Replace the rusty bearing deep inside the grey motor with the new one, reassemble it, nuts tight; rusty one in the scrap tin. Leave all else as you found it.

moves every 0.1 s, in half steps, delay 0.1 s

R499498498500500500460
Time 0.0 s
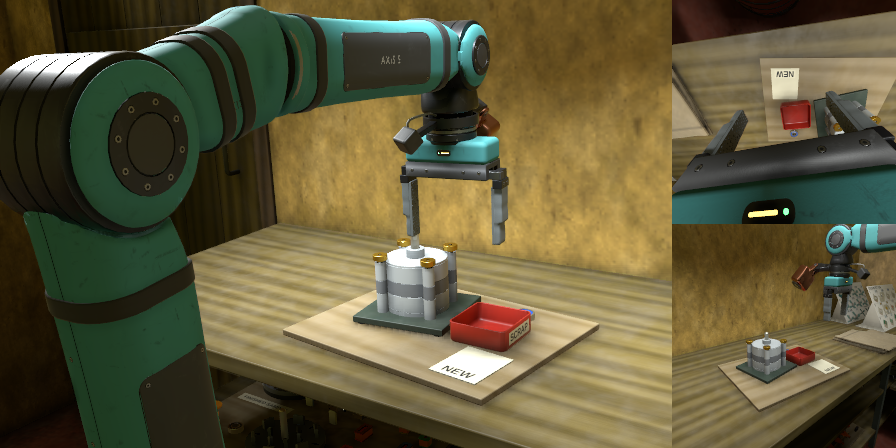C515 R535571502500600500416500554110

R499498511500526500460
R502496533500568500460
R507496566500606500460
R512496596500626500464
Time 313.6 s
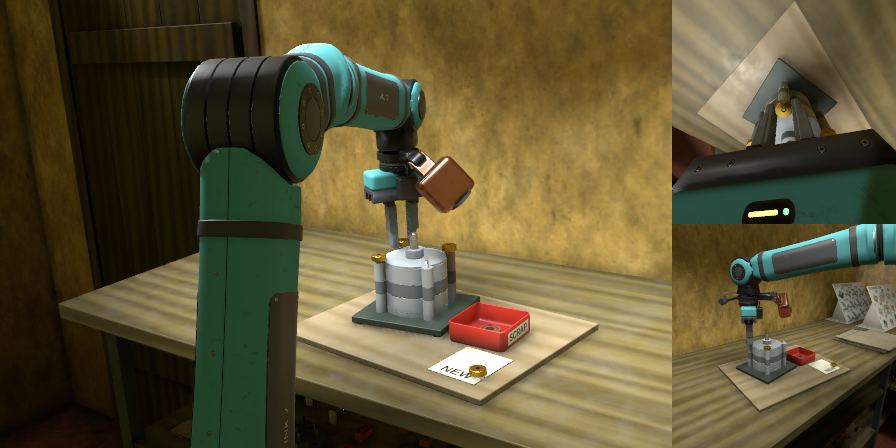C515 R523594574501600500598499518022

R499496498500560503500
hold
hold
hold
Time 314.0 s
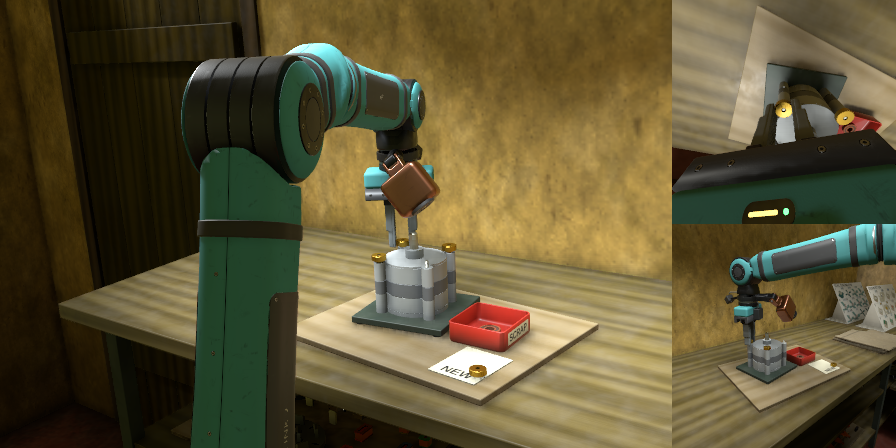C515 R523594574500600500598500482022

hold
R500496497500492500510
R500496497500478500508
R500496497500442500500
R500498497501404502500
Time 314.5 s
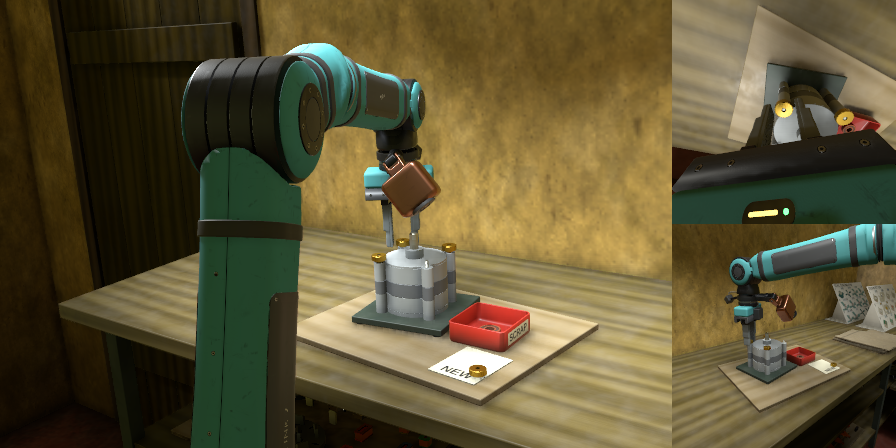C515 R523594574500600500599500486030

R500498497501376502500
R500498497500362500500
R499498498500358500500
R499498498500356500500
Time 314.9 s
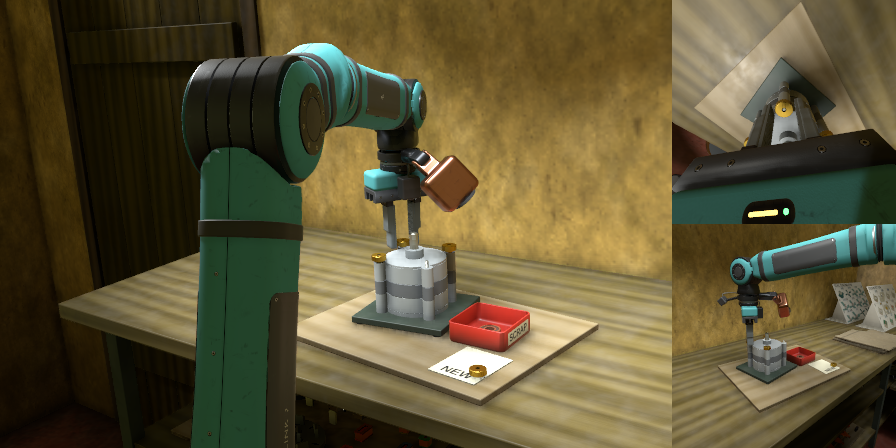C515 R523594574500600500586500552030

R499498498502356499500
R500496497502356499500
R500496497502356499500
R500496497500356500500
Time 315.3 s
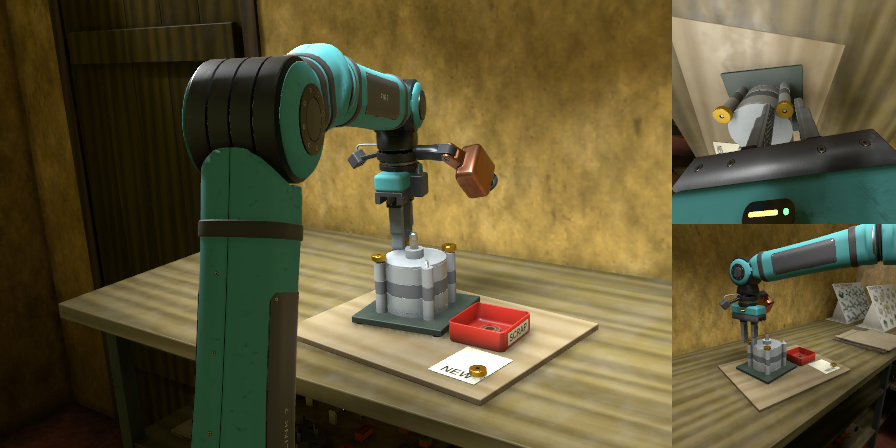C515 R523594574500600500523500597030

R502498499500356500500
R500498497501356502500
R500498497501356502500
R500496497501356502500
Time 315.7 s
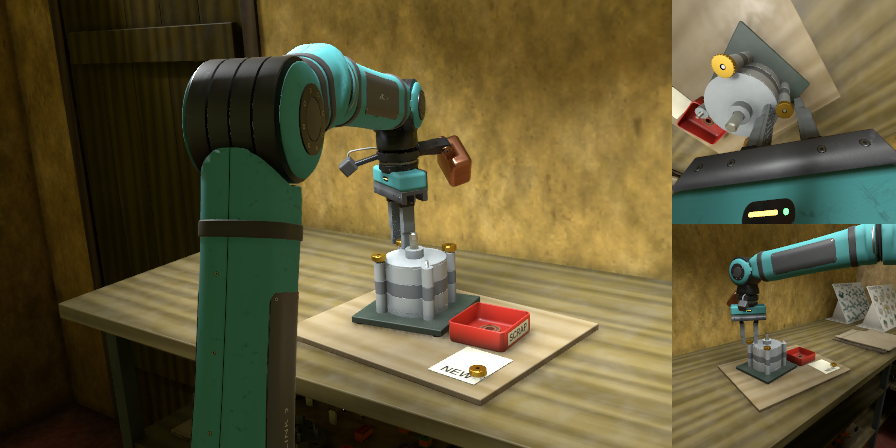C515 R523594574500600500446500584030

R500496497500356500500
R500496497500356500500
R500498497501356502500
R500498497501356502500
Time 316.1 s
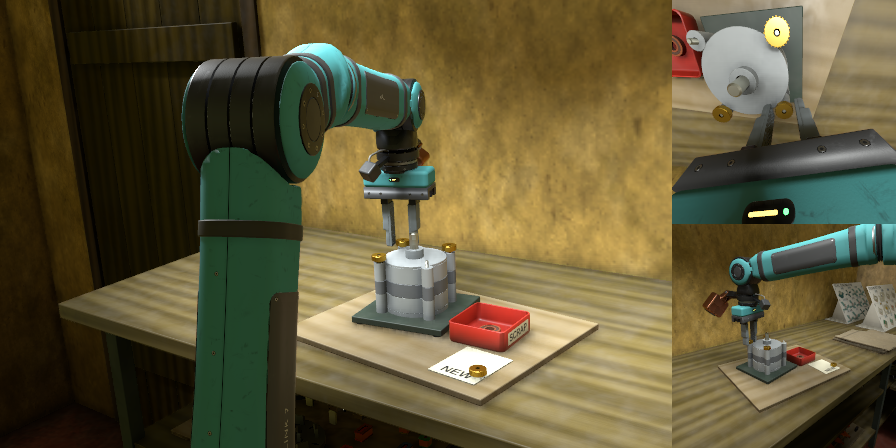C515 R523594574500600500405500530030

R502498499501356502500
R502498499500356500500
R502496499500356500500
R500496497500356500500
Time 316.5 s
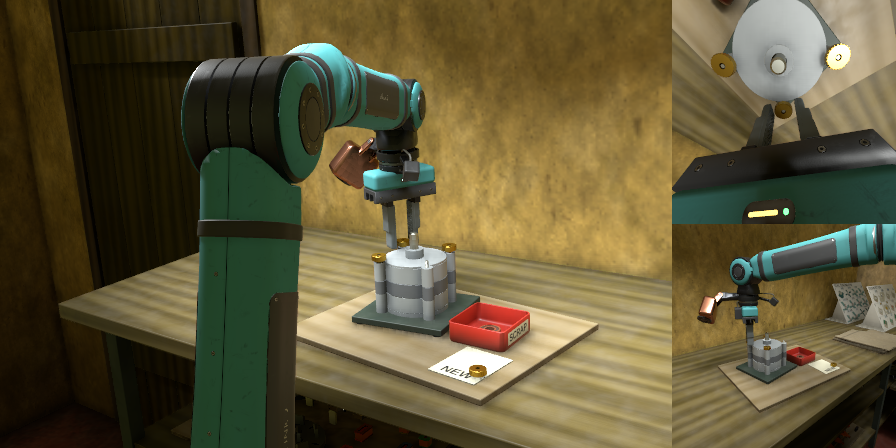C515 R523594574500600500412500453030

R500496497500356500500
R500498497500356500500
R500498497500356500500
R500498497498356501500
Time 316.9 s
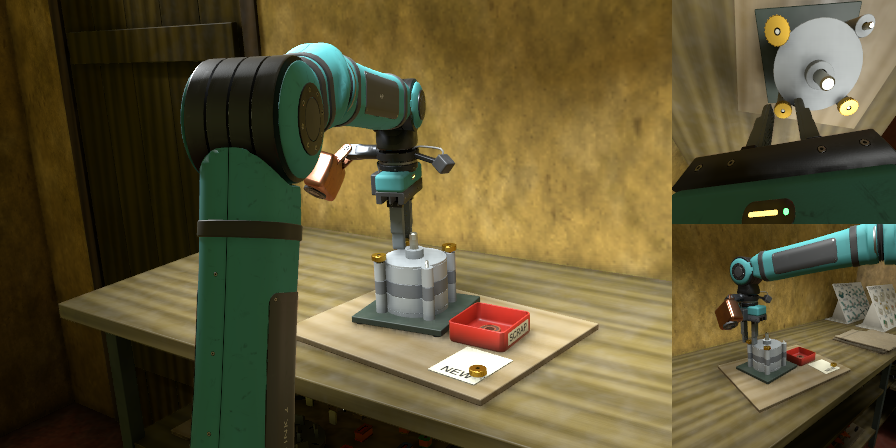C515 R523594574500600501472501404030

R500498497500356500500
R499498498500362500500
R499498498500400500500
R499496498499442498500
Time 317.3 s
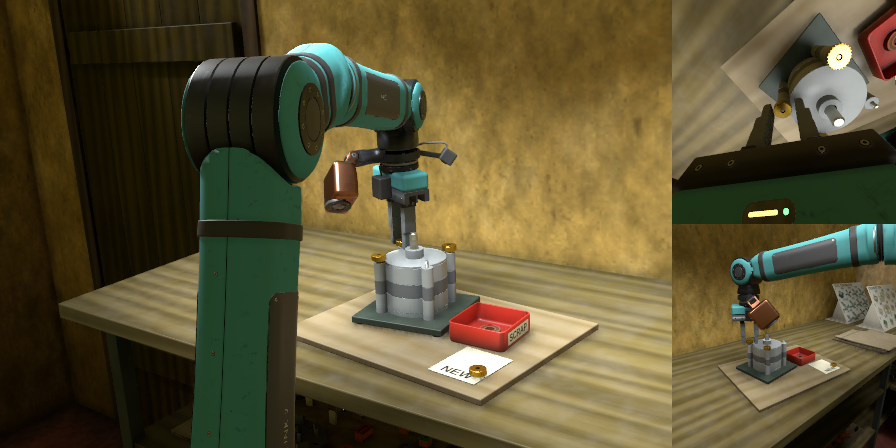C515 R523594574500600501556501417030

hold
hold
hold
hold
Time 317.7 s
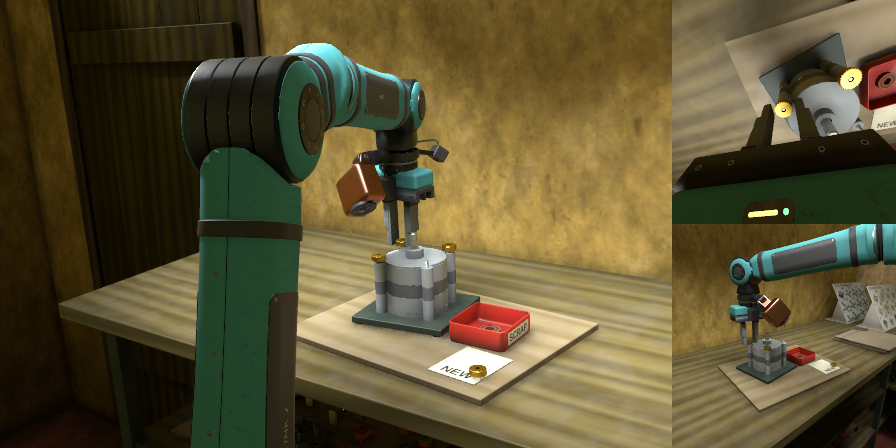C515 R523594574500600500569500428030

R502498499500508500470
R502498499500522500500
R500498497500558500500
R500496497500594500500
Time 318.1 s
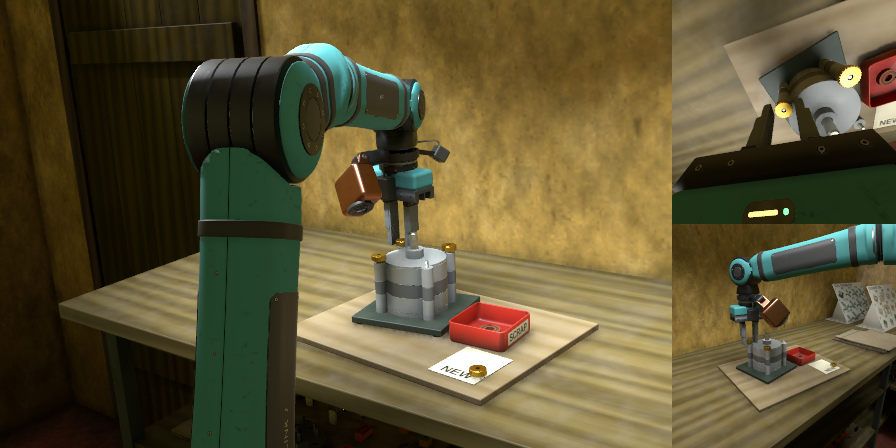C515 R523594574500600500560500420030

R500496497501622502500
R502496496501636502500
R502496496501640502500
R502496496500642500500
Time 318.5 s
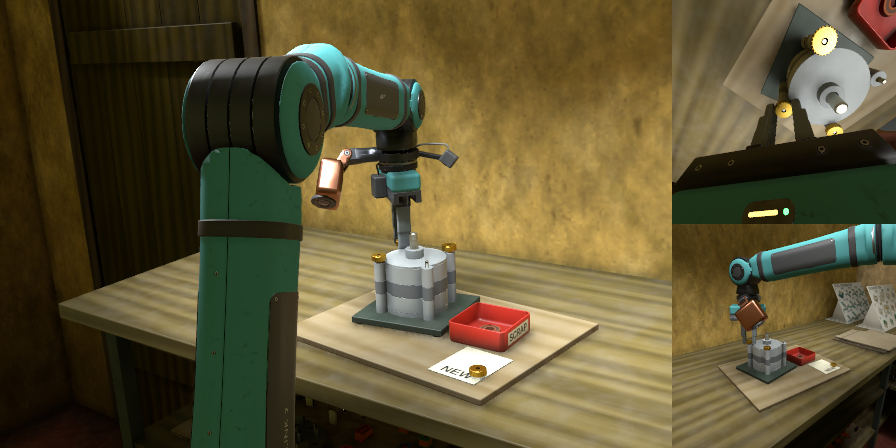C515 R523594574500600500495500400022

R502496496500642500500
R502496496502642499500
R500496494502642499500
R500496494502642499500
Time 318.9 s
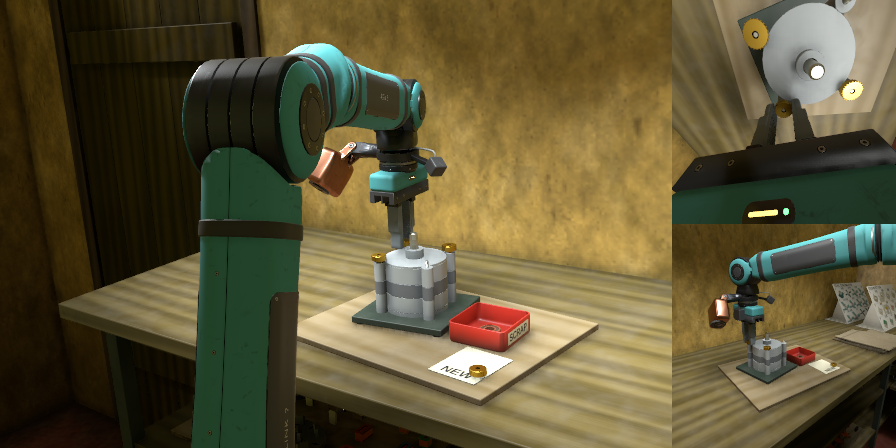C515 R523594574500600500426500433022

R500496494502642499500
R500496494500642500500
R500496494500642500500
R500496494500642500500
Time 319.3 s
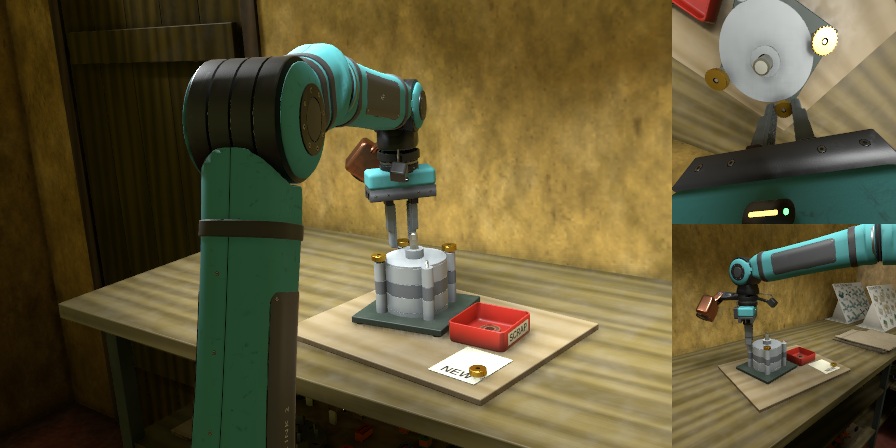C515 R523594574500600500400500505022

R500496494500642500500
R500496494500642500500
R499496493500642500500
R499496493500642500500
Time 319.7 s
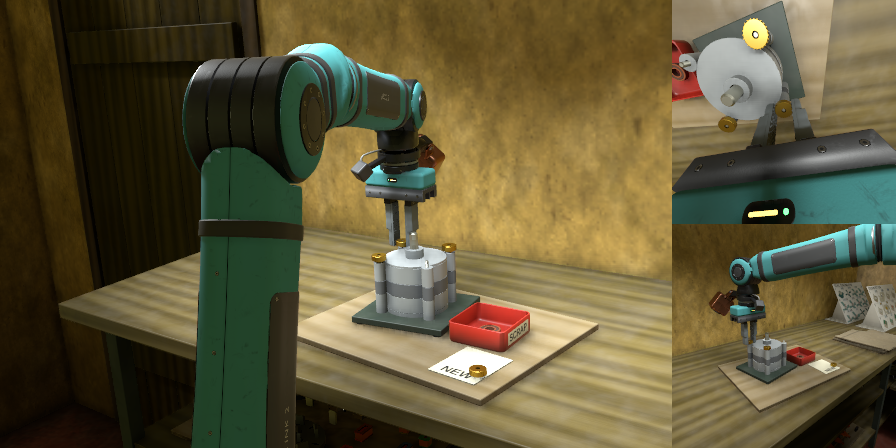C515 R523594574500600500426500567022

R498496494500642500500
R498496494500642500500
R499496496498644501500
R502496496498644501500
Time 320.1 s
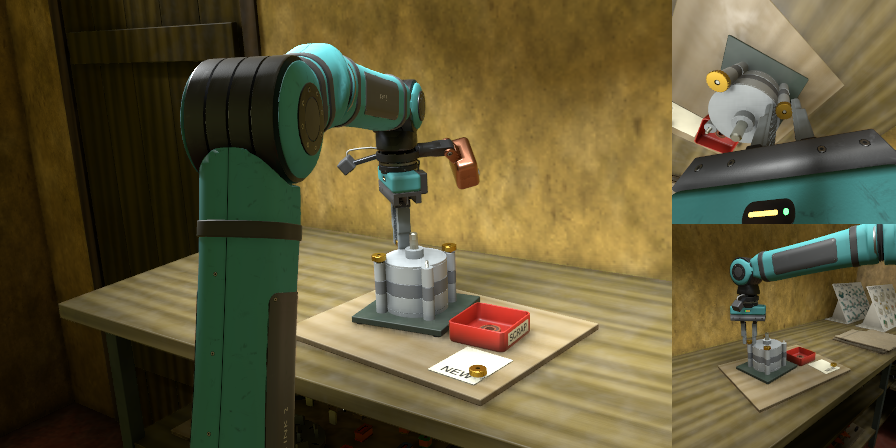C515 R523594574500600501504499600021

R503496495498644501500
R503496495497640500500
R503496495497612500500
R502496493497578500500
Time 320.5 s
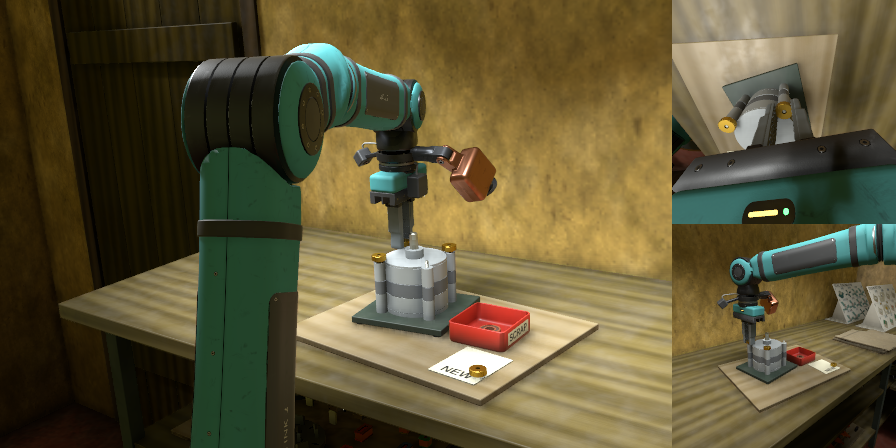C515 R523594574500600501570500572022

R499496496500544500500
hold
hold
hold
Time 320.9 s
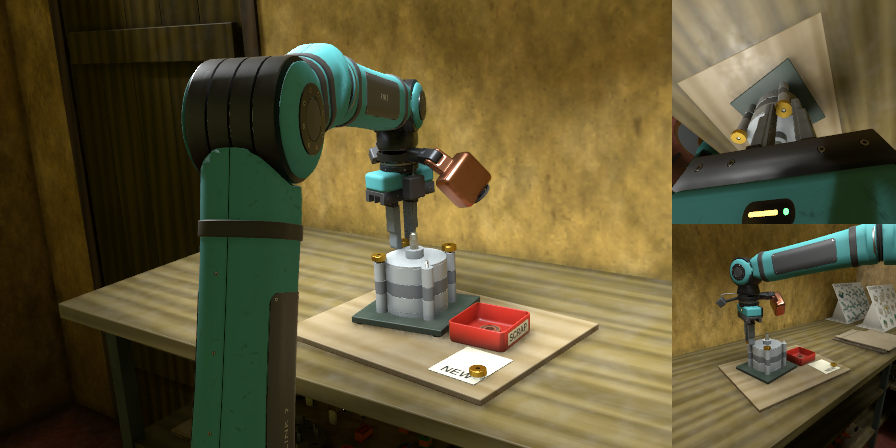C515 R523594574500600500582500558022

hold
R500496497500534500500
R500496497500564500500
R499496496500570500500
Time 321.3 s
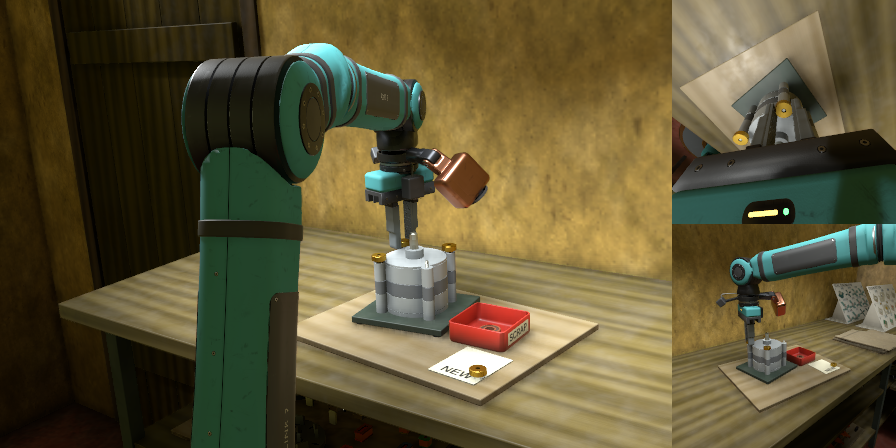C515 R523594574500600500589499546022

R499496496498556501500
R500498497498532501500
R499498498
R499498498500506500500
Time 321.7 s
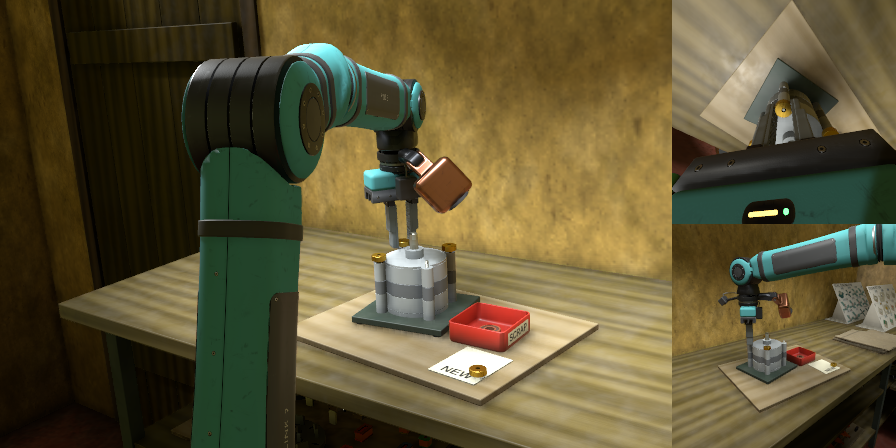C515 R523594574500600500597500523020

hold
hold
hold
R499498498501532502500
R499498498501562502500
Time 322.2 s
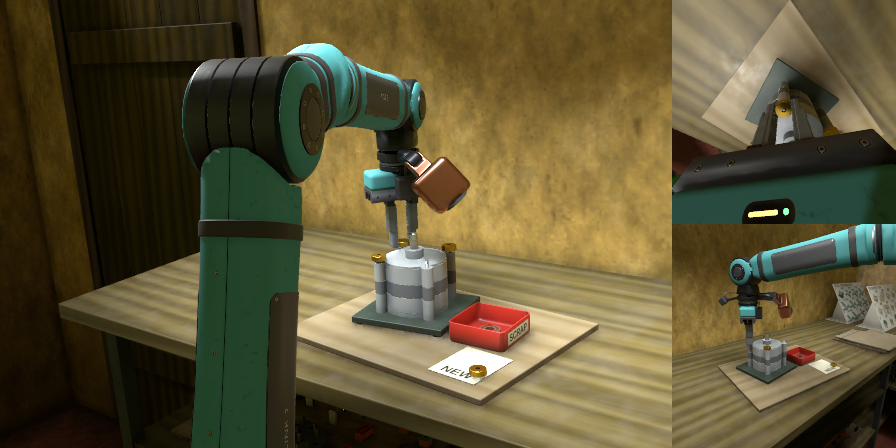C515 R523594574500600500598500521020

R500498497501570502500
R500498497500560500500
R500496497500538500500
hold
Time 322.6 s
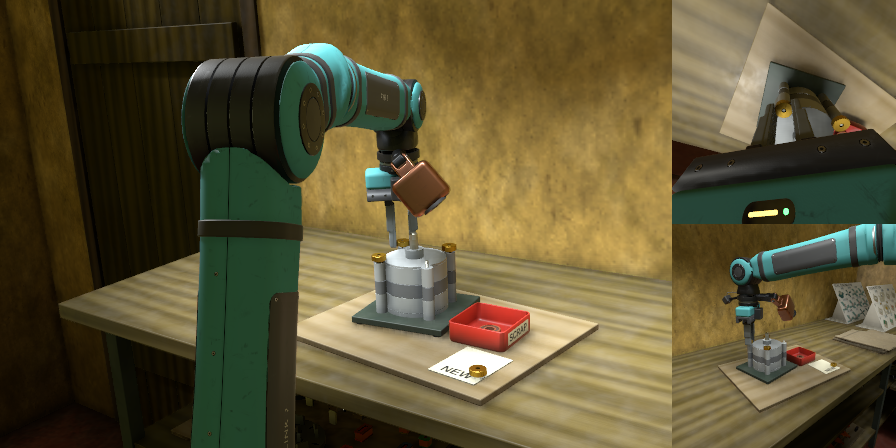C515 R523594574500600500599500490022

hold
hold
hold
R500496497500502500510
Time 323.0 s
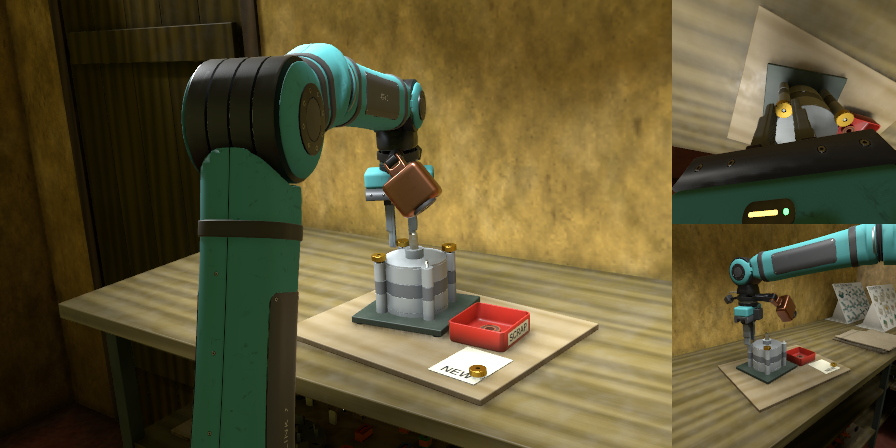C515 R523594574500600500599500485022

R500496497500502500509
hold
R500498497
R500496497
R500478494500496500500
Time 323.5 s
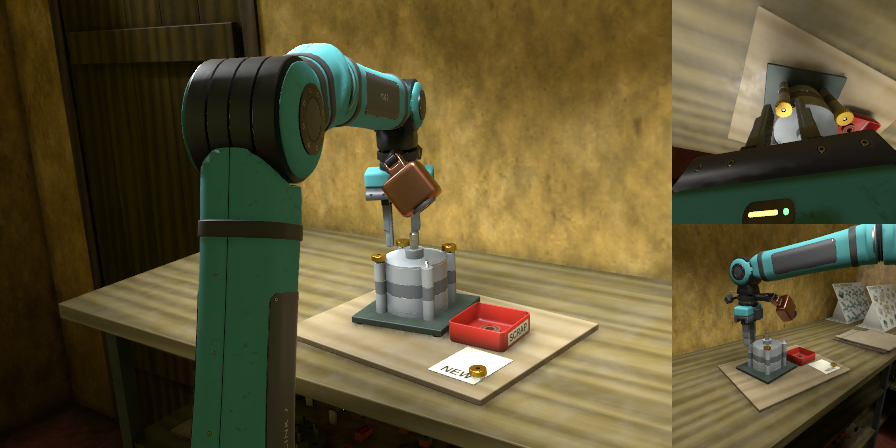C515 R523594574500600500599500484031

R501456489500488500500
R508434464500464500500
R516426433500436500500
R524436400500414500500
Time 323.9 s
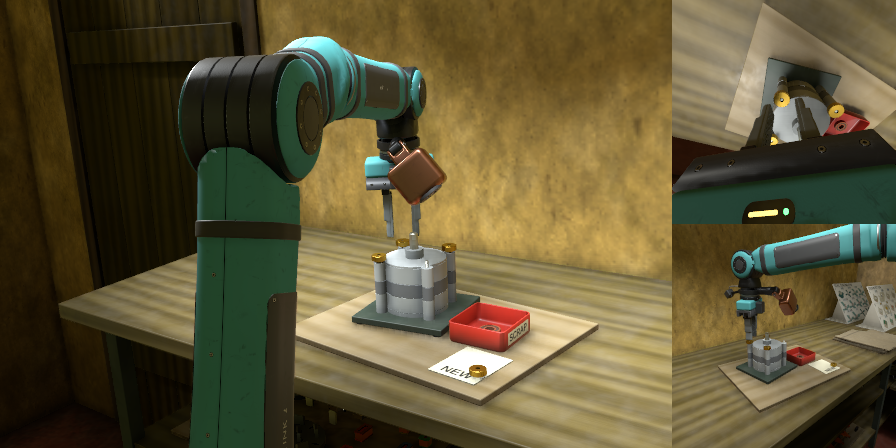C515 R524586569500600500600500500031

R529456374500404500500
R532478360500402500500
R533494355500402500500
R534504354500400500500
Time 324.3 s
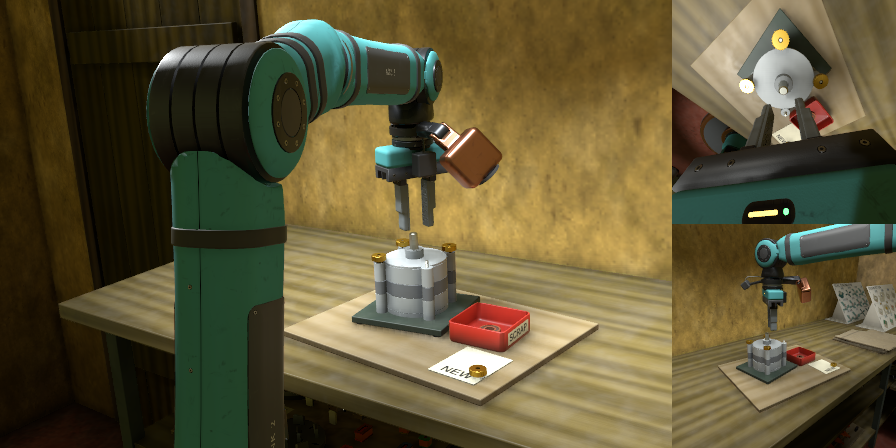C515 R529581549500600500586500551031

R534512354500400500500
R534520356500400500500
R533528358500400497500
R532540360500400497500
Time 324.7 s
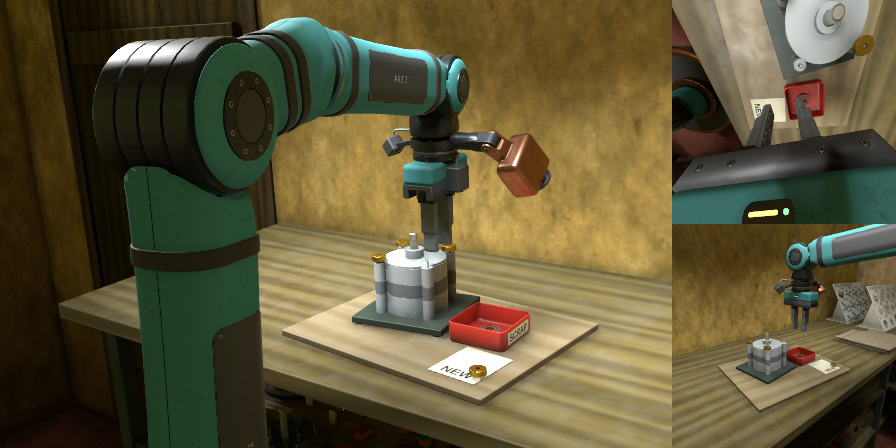C515 R534584529499600500553500585031

R529554366500400497500
R527574379500400500500
R523590392500400500500
R518602418499400498500
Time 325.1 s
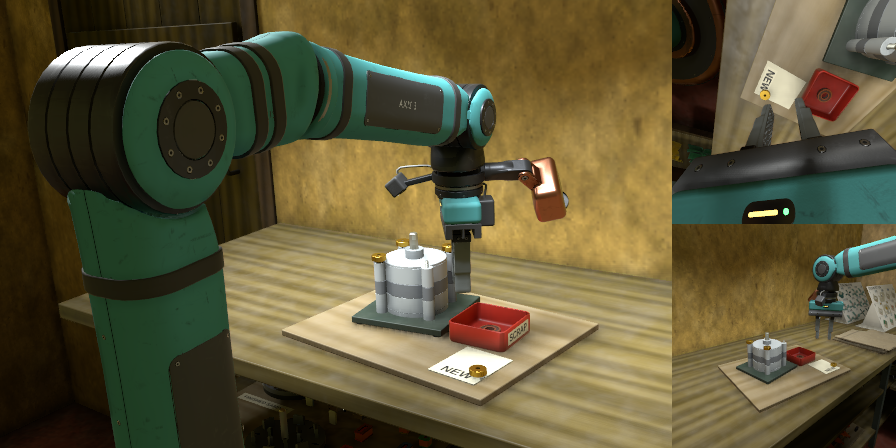C515 R539593509499600500500500600031

R514602440500400497500
R508588464500400497500
R503568479500406500500
R499542490500432500500
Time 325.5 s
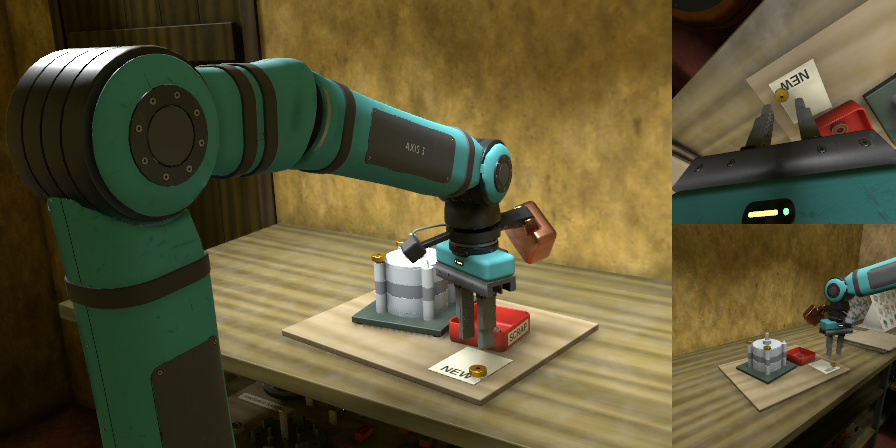C515 R541609499500600500448500585031

R499524496500462500500
hold
hold
R499500498
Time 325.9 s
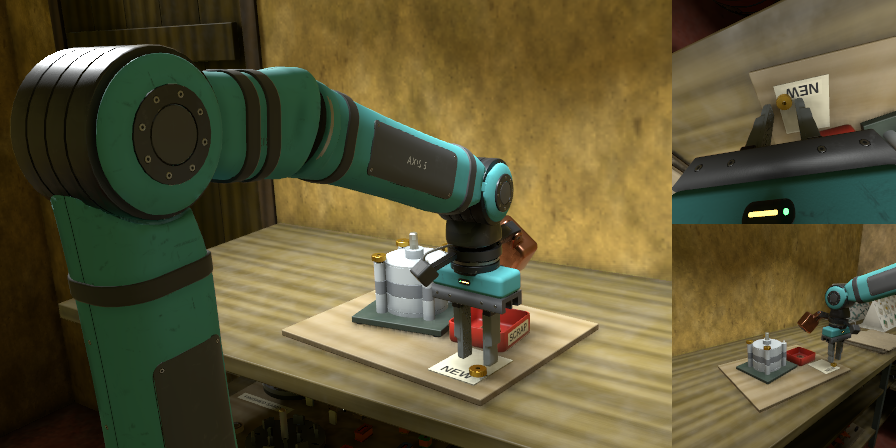C515 R541613499500600500429500571031

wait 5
R498498501
hold
hold
hold
R499506498
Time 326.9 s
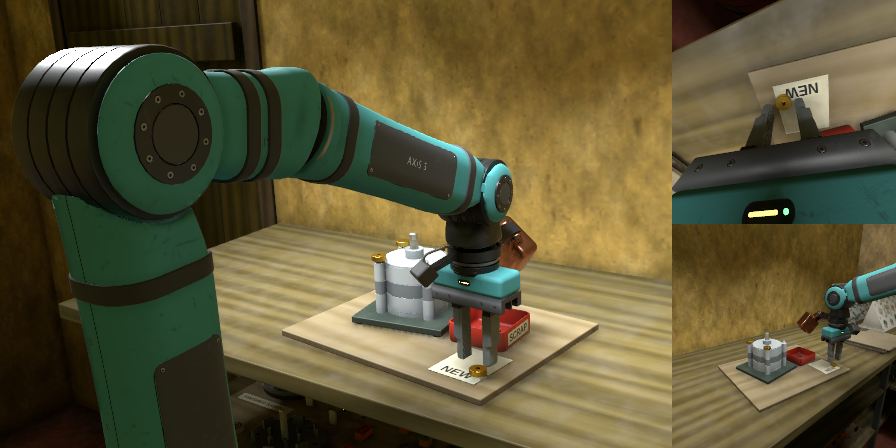C515 R541614499500600500430500571031

R499514498
R499520498
R499522498
R499520498
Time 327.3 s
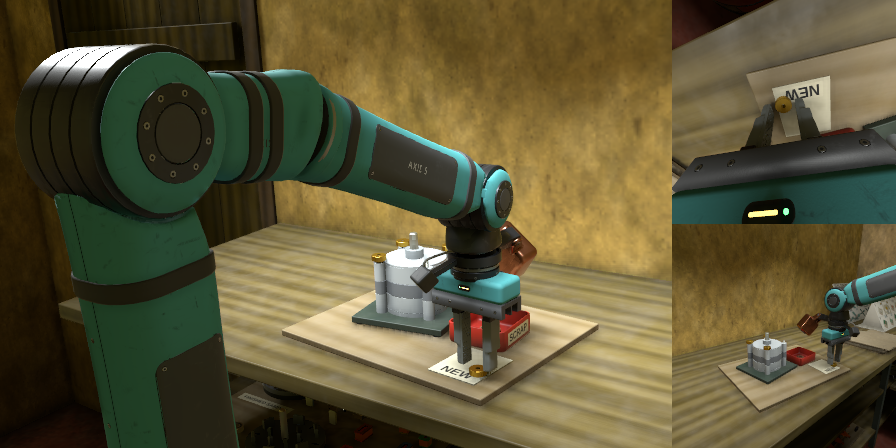C515 R541616499500600500430500571031

R499518498
hold
hold
R499500498
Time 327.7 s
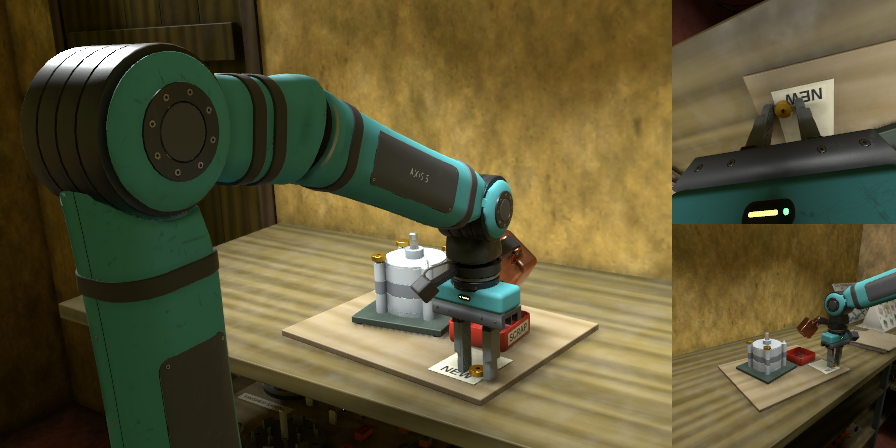C515 R541619499500600500430500571031

hold
hold
R499498498500498500469
hold
hold
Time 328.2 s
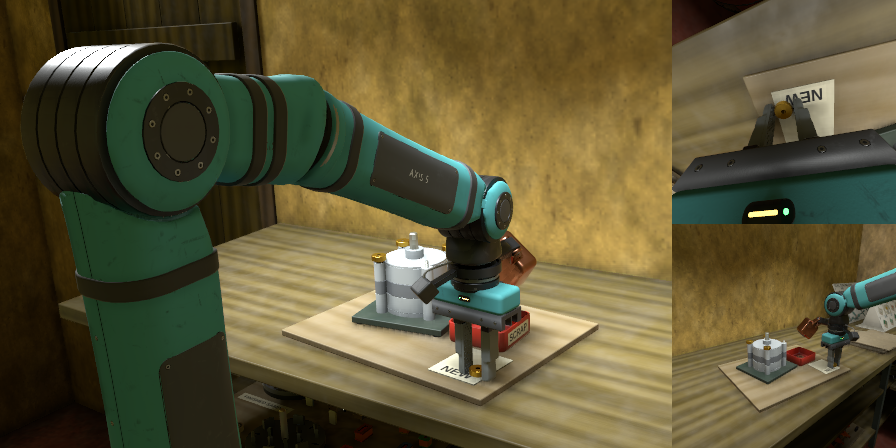C515 R541619499500600500429500571022

hold
R500488500
R500468500500496500500
R498444501500474500500
R497424505500434500500
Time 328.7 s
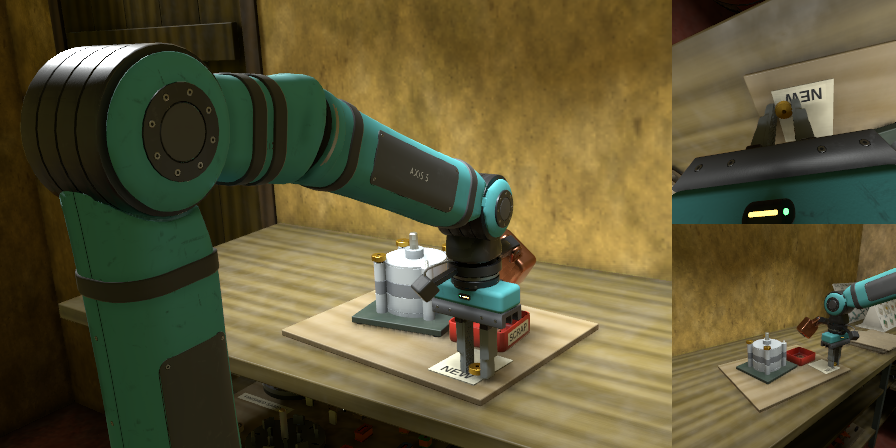C515 R541617499500600500428500570022

R495414512500400500500
R494408521500378500500
R491410529500370500500
R489412539501368502500
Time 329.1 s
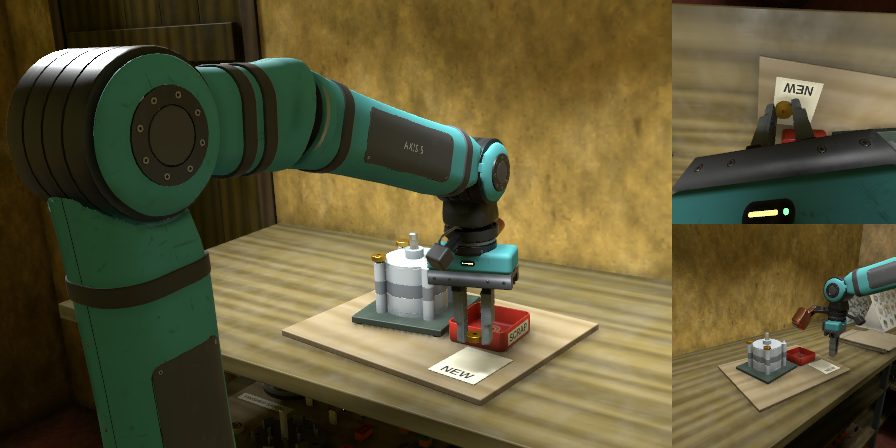C515 R540604501501600500403501524022

R487420552501366502500
R483430563500366500500
R481442572500366500500
R479452579500366500500
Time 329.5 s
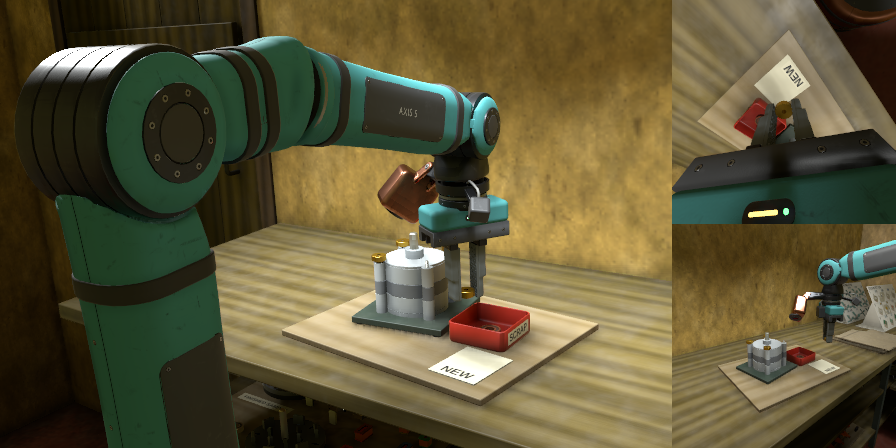C515 R538591510501600500412501452022

R479462585498366501500
R477472589498366501500
R477480592500368500500
R477488592500368500500
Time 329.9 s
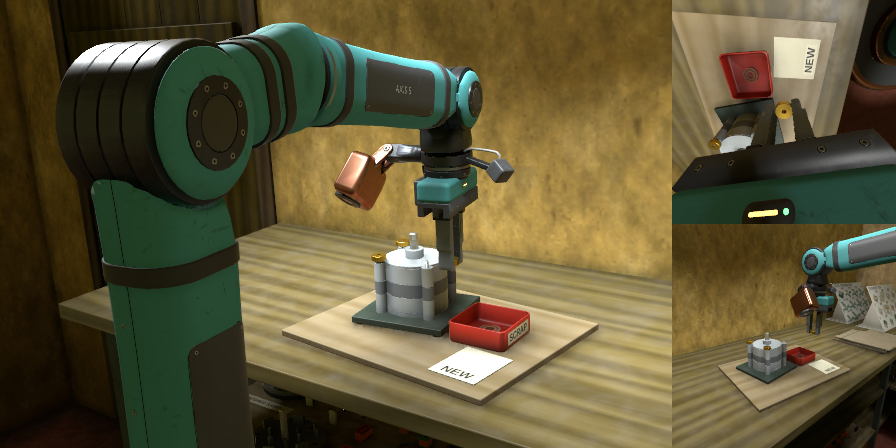C515 R535586523500600500468500405022

R477494592500366500500
R477502589500366500500
R479508579500366500500
R483516560500366500500
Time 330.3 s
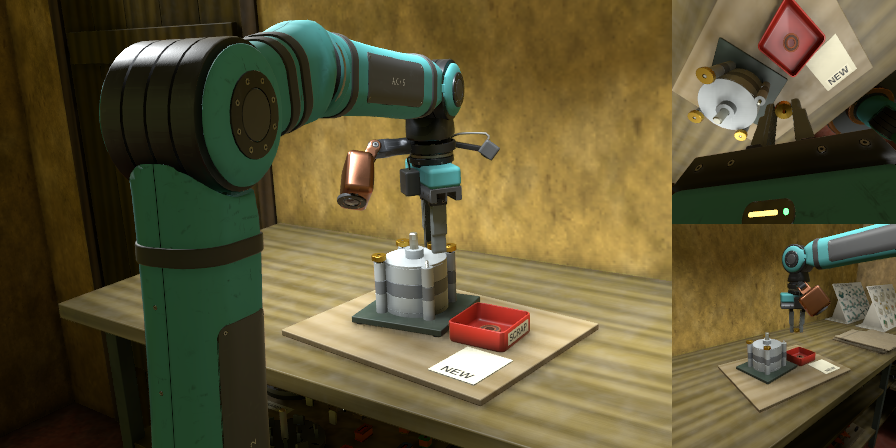C515 R532585536500600500531500405022

R489518539500388500500
R495516518500428500500
hold
R498506501
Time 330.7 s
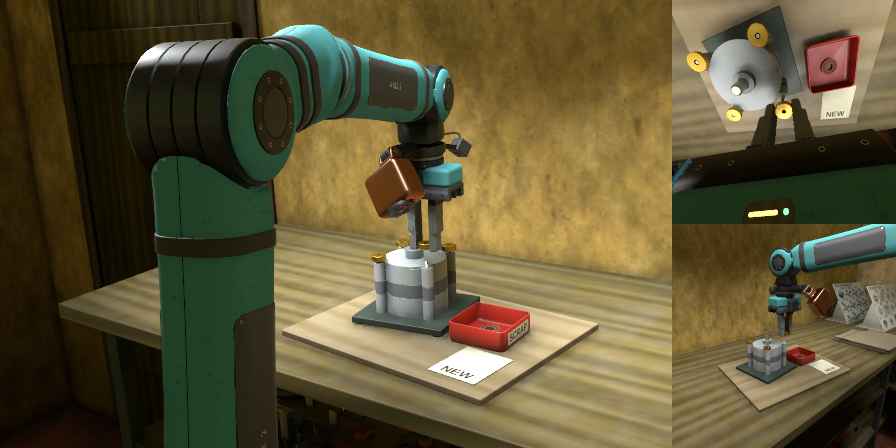C515 R530588545500600500581500442022

hold
hold
hold
hold
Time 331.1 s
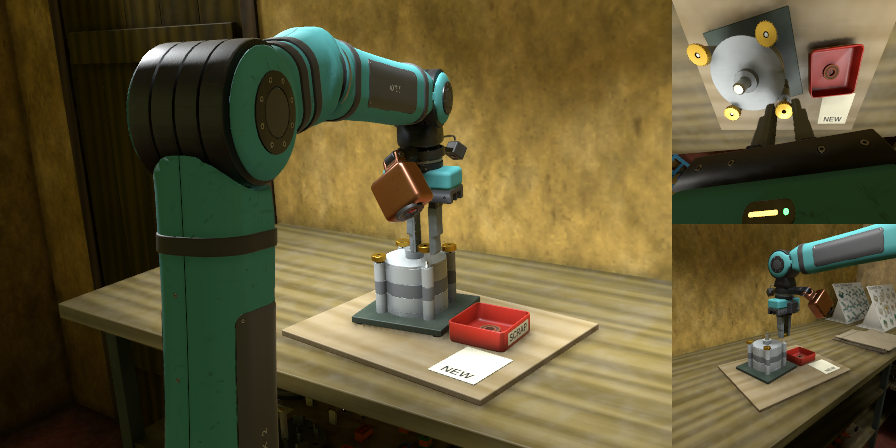C515 R530589545500600500584500446022

R502504499
R502512499
R500516500
R500516500
R500514500
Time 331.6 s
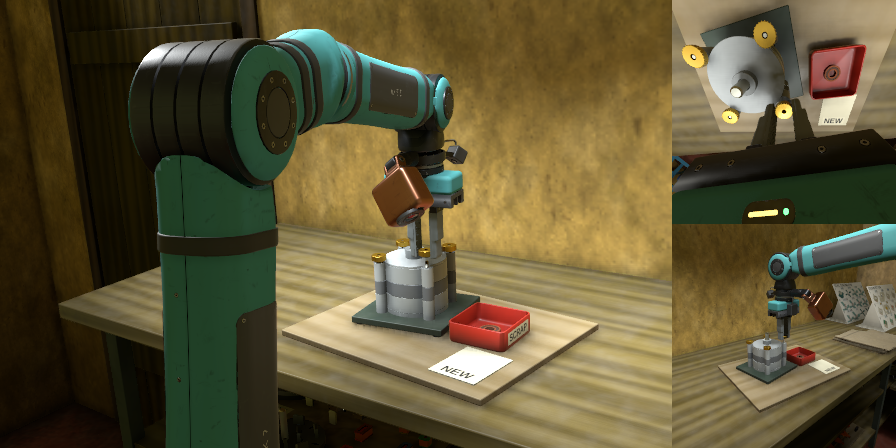C515 R530591545500600500584500446022

R502514499
R500512497
R499512498
R499510498
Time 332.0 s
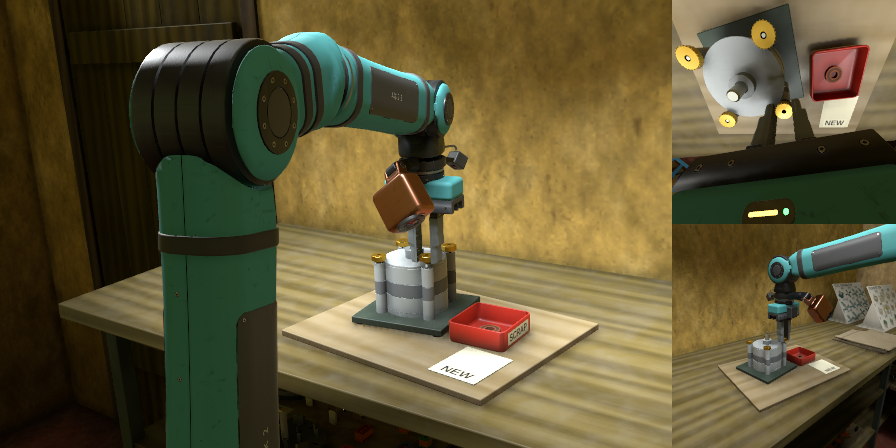C515 R530593545500600500584500446022

hold
hold
R499500498500514500500
R499502498503534500500
R500502497502574499500
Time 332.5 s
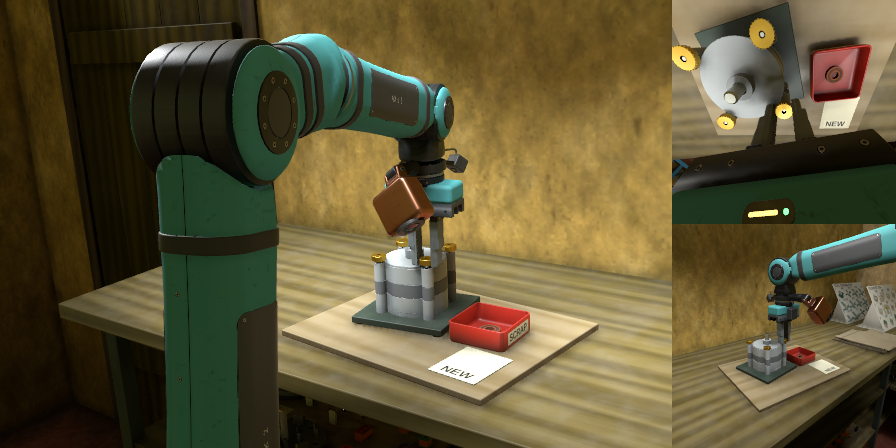C515 R530594545500600500582500443022

R500502497500610500500
R500502497500634500500
R500500494501646502500
R500500494500650500500
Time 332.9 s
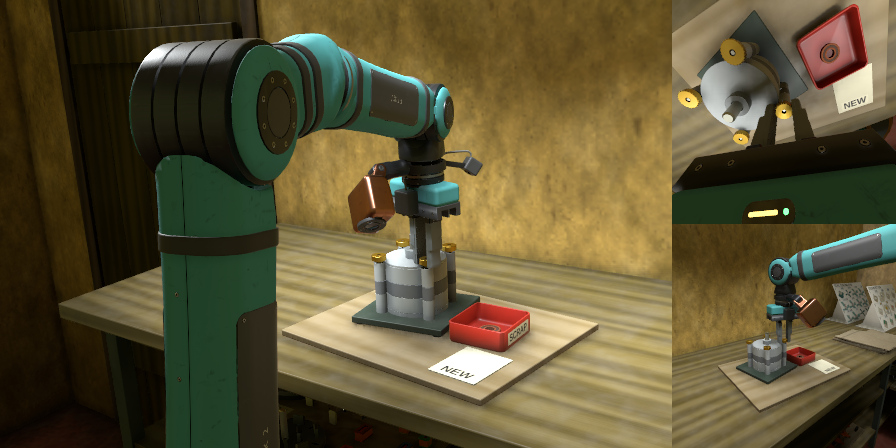C515 R530594545500600500538500408022

R500500494500652500500
R499500493500652500500
R499500493500654500500
R499500493500654500500
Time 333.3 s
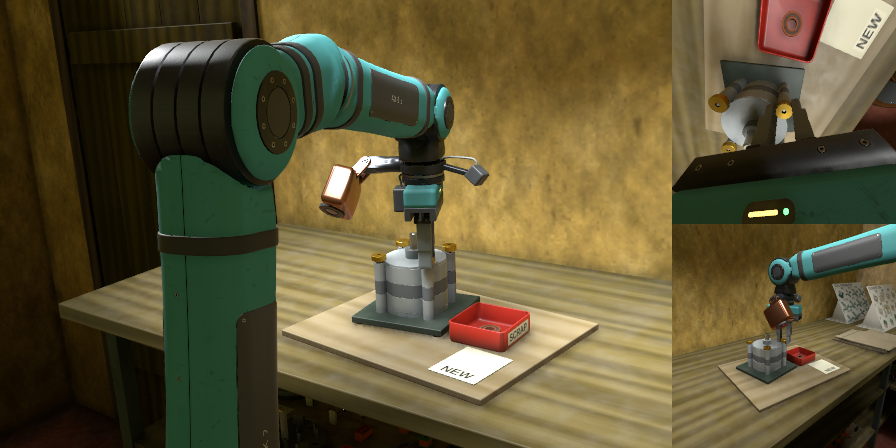C515 R530594545500600500458500409022

R496500493500654500500
R496500493500652500500
R496500493500652500500
R496500493500650500500
